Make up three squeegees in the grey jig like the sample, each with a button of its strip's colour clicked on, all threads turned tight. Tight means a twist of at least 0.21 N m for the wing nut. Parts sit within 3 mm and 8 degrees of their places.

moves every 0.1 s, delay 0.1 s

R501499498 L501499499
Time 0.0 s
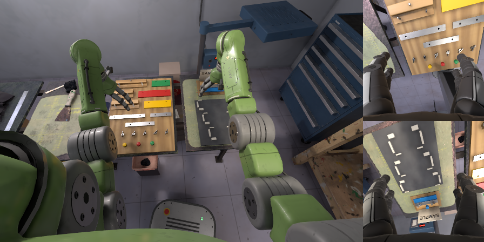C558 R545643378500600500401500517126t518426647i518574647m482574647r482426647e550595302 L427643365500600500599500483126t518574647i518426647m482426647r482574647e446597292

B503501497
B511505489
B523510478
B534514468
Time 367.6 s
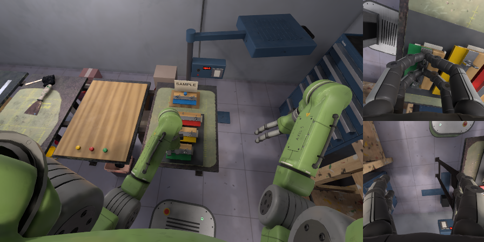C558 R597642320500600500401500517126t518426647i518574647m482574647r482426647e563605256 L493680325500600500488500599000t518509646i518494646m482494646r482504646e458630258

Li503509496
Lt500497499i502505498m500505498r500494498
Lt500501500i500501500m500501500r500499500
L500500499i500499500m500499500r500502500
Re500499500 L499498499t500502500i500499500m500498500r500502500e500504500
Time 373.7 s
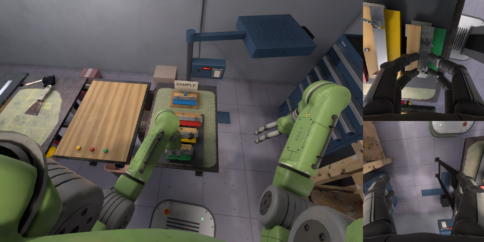C558 R597643319500600500401500517126t518426647i518574647m482574647r482426647e563605255 L497679324510599499488500401015t518515646i518485646m482484647r482516647e457618255

L496500492500563500500
L494500493499562500500e503508506
Re500500501 L493500494499563500500e503510506
L492499496500563500500
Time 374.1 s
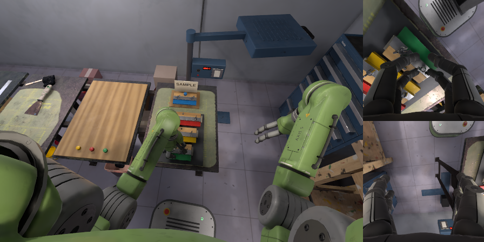C558 R597642320500600500401500517126t518426647i518574647m482574647r482426647e563605255 L495679321505599491415500447015t518515646i518485646m482484647r482516647e458620257

L491499498500563500500
L491500500500562500500
L492499502500562500500r500499499
L493500503500562500500
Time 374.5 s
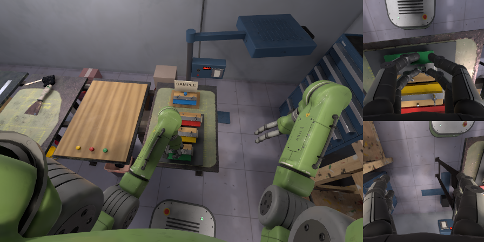C558 R597642319500600500401500517126t518426647i518574647m482574647r482426647e563605255 L491679321497599490406500534015t518515646i518485646m482484647r482516647e458624258

L494500505500562500500r500498499
L495499507500563500500
L496499506500555501500
L499497500500513501500
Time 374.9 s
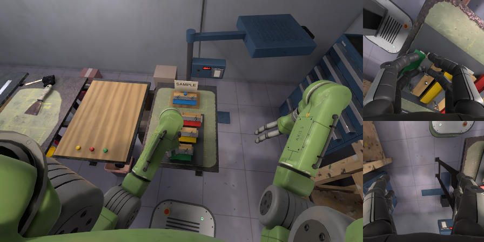C558 R597642319500600500401500517126t518426647i518574647m482574647r482426647e563605255 L488679324491599496467501594015t518515646i518485646m482484647r482516647e459628259

L502495495501468500500e500495501
L504494492501443500500
L505494492500437500500
L506493494500437499500r500500501
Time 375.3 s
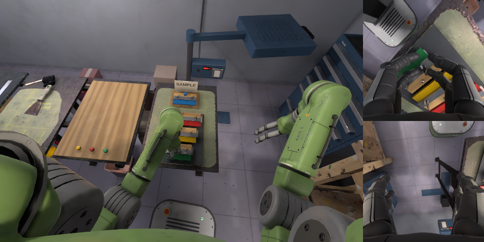C558 R597642319500600500401500517126t518426647i518574647m482574647r482426647e563605255 L489677322492599493430499572015t518515646i518485646m482485647r482515646e459627259

L507494496500438500500
L508495498500437500500r500501500
L508497500500437500500
L507498502500437499500e498493497
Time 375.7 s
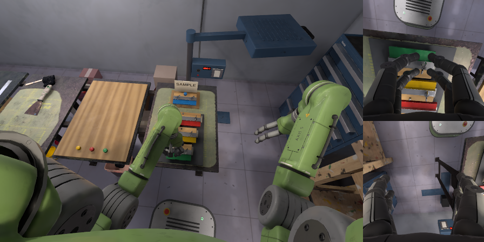C558 R597642319500600500401500517126t518426647i518574647m482574647r482426647e563605255 L493675321501599490401499490015t518515646i518485646m482485647r482515647e459620259

L506499503500437499500e498496496
L505499504500438500500e498497495
L504499505500438500500
L503500507500438500500
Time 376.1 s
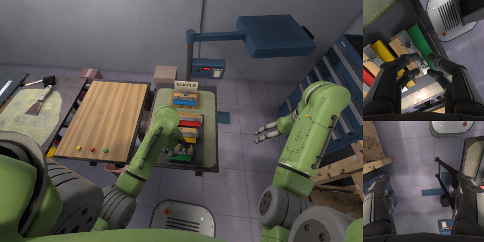C558 R597643319500600500401500517126t518426647i518574647m482574647r482426647e563606255 L496676323508599494446499416015t518515646i518485646m482485647r482516646e458619257

L502500508501438500500
L499499508501437500500e498500495
L498499506501442500500e498502496
L498499504500462500500
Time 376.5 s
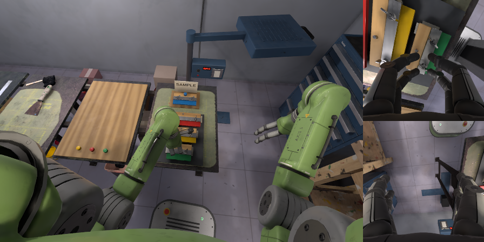C558 R597643320500600500401500517126t518426647i518574647m482574647r482426647e563605255 L496675326510599503532500405015t518515646i518485646m482485647r482516646e457616255

hold
hold
hold
L499508499
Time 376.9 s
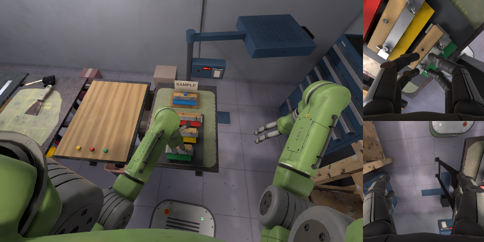C558 R597643319500600500401500517126t518426647i518574647m482574647r482426647e563605255 L496675327509600505552500415015t518515646i518485646m482485647r482516646e457616255

L500515498501504500500
L501512495500525500500
L501504493500547500500
L500500491500560499500
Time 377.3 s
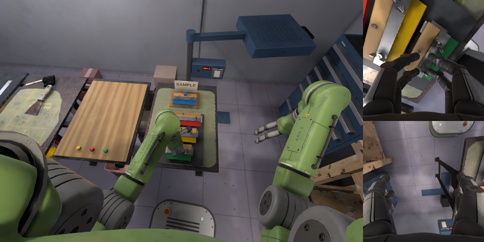C558 R597643319500600500401500517126t518426647i518574647m482574647r482426647e563605255 L497679326509600503531500405015t518515646i518485646m482485647r482516646e457618255

L499500491500562499500
L497500491500563500500r500499500
L496500492500562500500
L494500493500562500500e503508506
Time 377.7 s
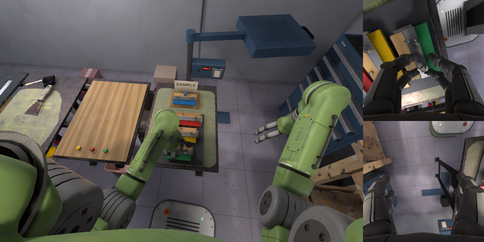C558 R597643319500600500401500517126t518426647i518574647m482574647r482426647e563605255 L496679323509599495446500416015t518515646i518485646m482484647r482517647e457620256

Re500500501 L493500495500563500500r500498500e503510506
L492500496500563500500e503508505
Re500499500 L492499498500563500500e502508504
L491500499500562501500
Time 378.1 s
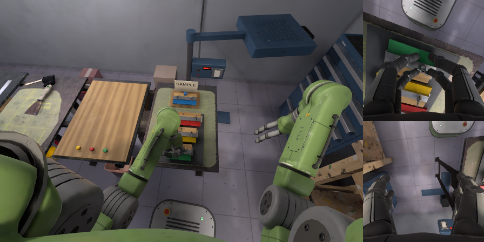C558 R597642319500600500401500517126t518426647i518574647m482574647r482426647e563605255 L493679321501599490401500489015t518515646i518485646m482484647r482517647e458623258

L492499501500563501500r500497499
L492499503500563500500
L493500505500562500500
L495500506500562500500
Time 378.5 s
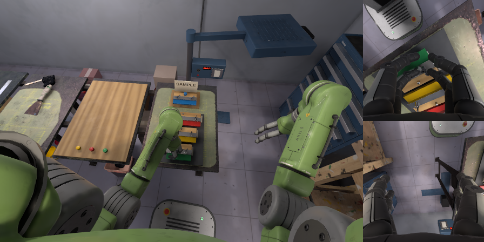C558 R597642319500600500401500517126t518426647i518574647m482574647r482426647e563605255 L489679322493599493430500572015t518515646i518485646m482484647r482516647e459627258

L497499506500554500500
L499497501500514500500r500497499
L502495495500468500500
L504494492500443500500e501488502
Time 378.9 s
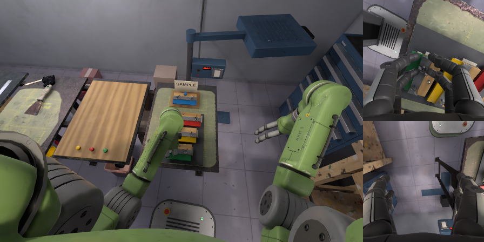C558 R597642319500600500401500517126t518426647i518574647m482574647r482426647e563605255 L488679324490599496467500594015t518515646i518485646m482484647r482515646e459630259

L505493492500437500500r500501500
L506493494500437500500
L507494496500437500500
L508495498500437500500
